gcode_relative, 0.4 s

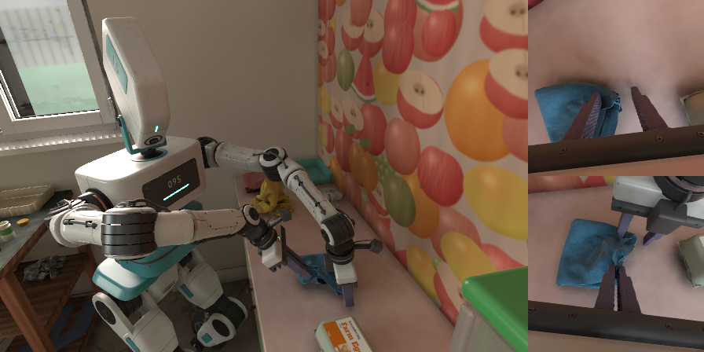R 506 88 76, 47 39 -79, 47 -87 -14, 6. L 615 114 25, 4 26 -97, 47 -86 -21, 56. Base. Camera 777 -532 701, -48 77 -43, 86 50 -8

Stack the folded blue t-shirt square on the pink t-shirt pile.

T1 G91 G1 X-0.2 Y1.1 Z-0.2 A-0.1 B-0.2 C0.3 S4.7
T2 G91 G1 X-2.5 Y4.8 Z-2.4 A0.1 B0.5 C0.0 S37.7
